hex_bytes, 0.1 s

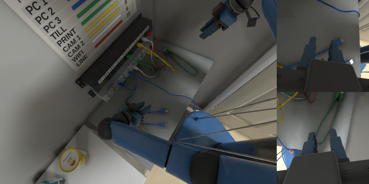R 239 422 475, -46 87 15, 29 0 96, 28. L -39 573 196, 55 62 56, 79 -17 -60, 28. Base. Camera 1464, -11 90 43, 99 13 0

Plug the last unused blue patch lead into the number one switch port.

800800800800800800B357FD83D83F76673D965B44800800800
